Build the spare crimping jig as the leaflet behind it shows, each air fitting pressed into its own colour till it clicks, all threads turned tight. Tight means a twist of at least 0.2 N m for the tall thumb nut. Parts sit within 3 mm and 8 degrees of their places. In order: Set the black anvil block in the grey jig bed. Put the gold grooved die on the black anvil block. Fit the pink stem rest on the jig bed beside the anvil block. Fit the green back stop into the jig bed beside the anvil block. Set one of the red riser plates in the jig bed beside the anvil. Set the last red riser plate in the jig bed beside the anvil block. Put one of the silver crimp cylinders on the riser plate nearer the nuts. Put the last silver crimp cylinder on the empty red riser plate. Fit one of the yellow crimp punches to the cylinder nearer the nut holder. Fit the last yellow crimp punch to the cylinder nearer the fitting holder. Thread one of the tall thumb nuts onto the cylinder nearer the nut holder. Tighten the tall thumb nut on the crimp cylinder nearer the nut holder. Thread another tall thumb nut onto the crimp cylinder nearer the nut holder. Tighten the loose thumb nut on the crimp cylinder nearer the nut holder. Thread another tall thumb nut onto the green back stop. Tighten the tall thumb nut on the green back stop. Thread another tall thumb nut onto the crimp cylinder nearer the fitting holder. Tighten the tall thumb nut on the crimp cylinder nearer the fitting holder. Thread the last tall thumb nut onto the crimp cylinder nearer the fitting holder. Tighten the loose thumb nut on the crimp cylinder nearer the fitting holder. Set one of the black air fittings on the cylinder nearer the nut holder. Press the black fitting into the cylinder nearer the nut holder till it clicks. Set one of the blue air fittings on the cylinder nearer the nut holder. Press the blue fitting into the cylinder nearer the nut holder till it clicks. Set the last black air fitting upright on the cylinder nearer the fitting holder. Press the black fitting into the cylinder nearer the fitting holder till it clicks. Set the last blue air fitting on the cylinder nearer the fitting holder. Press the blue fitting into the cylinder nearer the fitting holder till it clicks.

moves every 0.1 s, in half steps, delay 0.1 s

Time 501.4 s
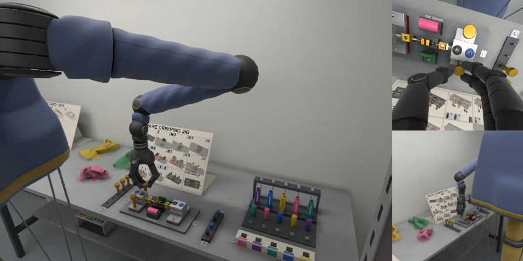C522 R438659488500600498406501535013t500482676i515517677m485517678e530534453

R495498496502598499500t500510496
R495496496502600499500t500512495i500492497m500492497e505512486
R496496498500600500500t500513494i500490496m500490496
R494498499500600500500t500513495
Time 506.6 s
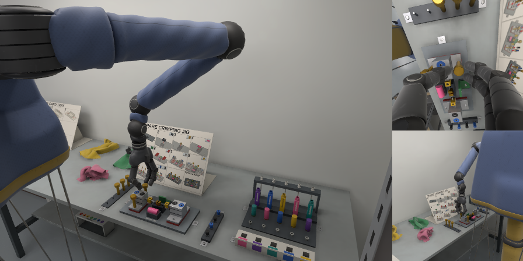C522 R437659488500600498561501579027t500474676i515524678m485524678e522508471

R496498498500502500500t500504500i500496500m500495500
R495498496500506500500
R495498496500510500500
R496498498500516500500t500504500i500496500m500500501e510524480
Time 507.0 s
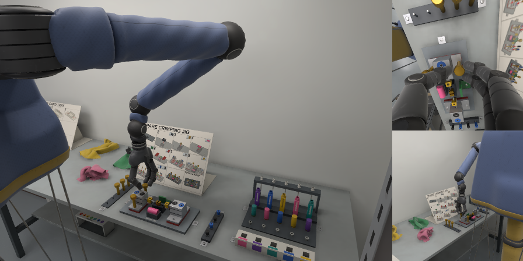C522 R436659487500600498564501577021t500478676i515521678m485521678e522509471

R497498500502534499500i500498500m500497499e518540468
R497498500502558499500t500513495i500491497m500488496
R497498500500580500500t500523488i500482492m500478491
R496498501500594500500t500521489m500481492
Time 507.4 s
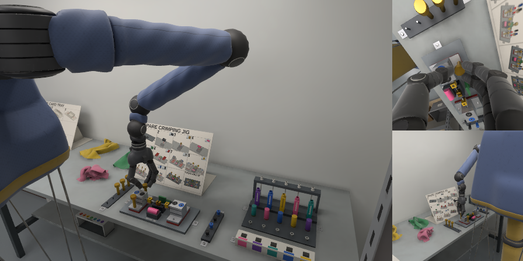C522 R436659488500600499584501554014t500482675i515518677m485519678e524514467

R496496501499598498500t500521490i500482493m500481493e509518485
R497496502500598500500t500522490i500481493m500480493
R498496501502598499500t500524488i500479491m500478491e508514484
R497496500502600499500t500523489i500480492
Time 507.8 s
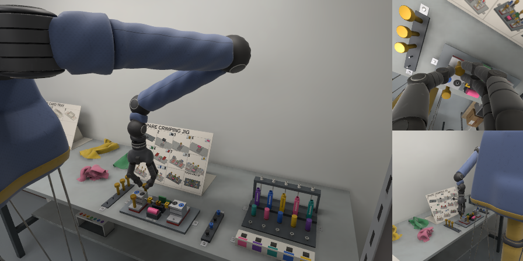C522 R436659488500600498599500486011t500483675i515517677m485517677e526519465

R497498500500600500500t500522490i500483493m500481493
R497496500500600500500t500520491i500484494m500483493e509514483
R499496498500600500500t500519492i500485494m500484494
R497498500502600499500t500518492i500486494m500485494
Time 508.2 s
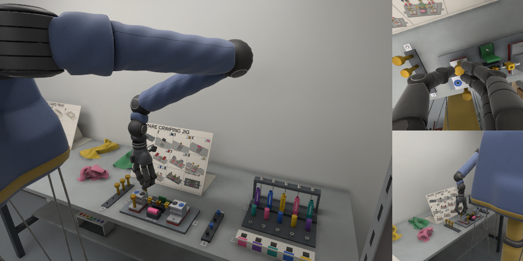C522 R437659489500600499565499424011t500483675i515517677m485517678e527522462

R499498498500600497500t500517493i500487495m500486495
R499498498499598498500t500516493i500488495m500487495e507512487
R498498497500600500500t500515493
R498498497502600499500t500515494i500489496m500488496
